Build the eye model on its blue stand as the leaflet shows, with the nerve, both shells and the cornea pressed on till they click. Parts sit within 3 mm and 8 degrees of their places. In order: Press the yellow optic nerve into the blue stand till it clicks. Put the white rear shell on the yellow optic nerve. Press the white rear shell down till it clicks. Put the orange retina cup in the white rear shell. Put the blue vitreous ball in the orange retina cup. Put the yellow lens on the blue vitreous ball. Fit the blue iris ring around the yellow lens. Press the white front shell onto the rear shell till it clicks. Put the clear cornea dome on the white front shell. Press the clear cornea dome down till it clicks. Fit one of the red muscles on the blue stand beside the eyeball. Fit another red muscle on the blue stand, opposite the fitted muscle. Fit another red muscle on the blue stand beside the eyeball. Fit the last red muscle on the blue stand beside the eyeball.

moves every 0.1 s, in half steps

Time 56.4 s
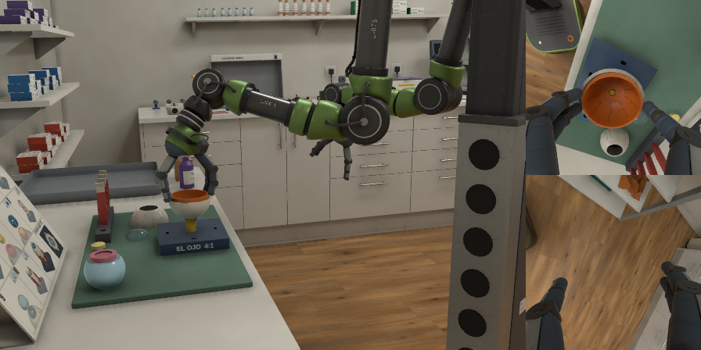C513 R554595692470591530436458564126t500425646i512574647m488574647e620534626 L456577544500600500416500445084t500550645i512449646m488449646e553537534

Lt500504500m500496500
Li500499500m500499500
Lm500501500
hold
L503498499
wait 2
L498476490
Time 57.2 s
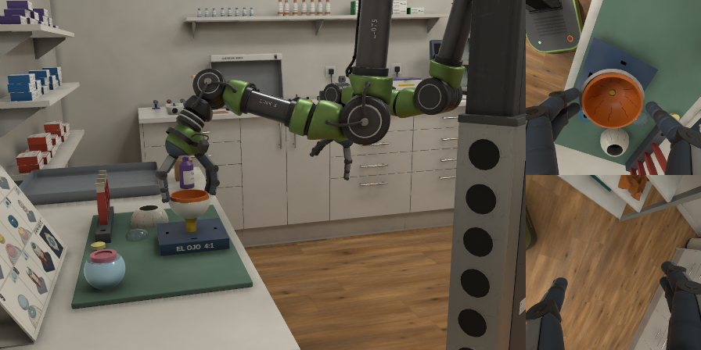C513 R554595692470591530436458564126t500425646i512574647m488574647e620534626 L456577544500600500416500445092t500555645i512445646m488446646e554537534

L488456477t500499500i500501500m500501500
L471450448500496500500t500496500i500504500m500504500
L454462421500492500500t500499500i500501500m500501500
L443476401500486500500t500499500i500502500m500501500
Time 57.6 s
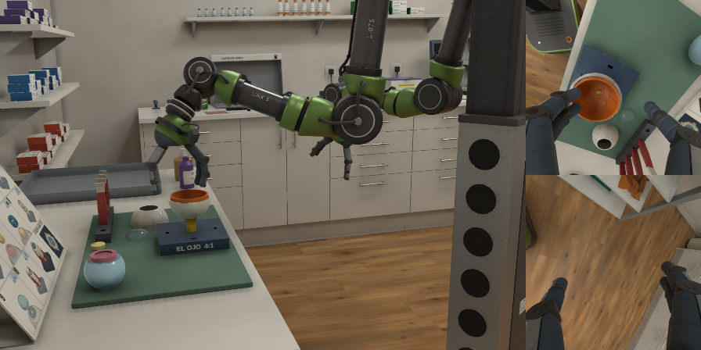C513 R554595692470591530436458564126t500425646i512574647m488574647e620534626 L451570535500600501418500443088t500553645i512447646m488448646e549536534

L438488392500484500500
L437496391498480499500
L437500389497478501500
L439504390497476501500
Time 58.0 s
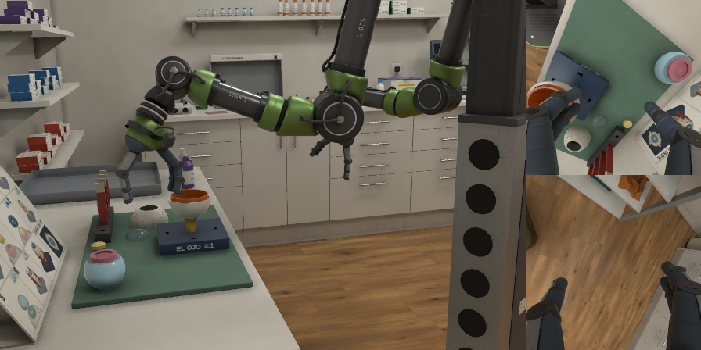C513 R554595692470591530436458564126t500425646i512574647m488574647e620534626 L440569517501600500425501434088t500553645i512448646m488448646e538535533

L439510390499476502500
L440518393499476502500
L440526395499478502500
L445538401497482501500
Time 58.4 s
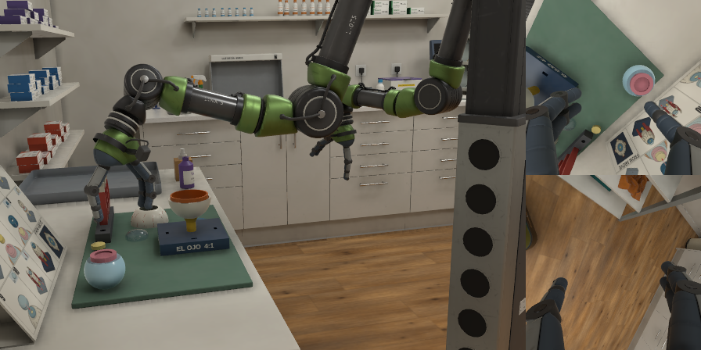C513 R554595692470591530436458564126t500425646i512574647m488574647e621534626 L429573498500600501435501424088t500553645i512448646m488448646e526531528

L451550413497486501500
L467558437499490502500
L481558463
L494542484
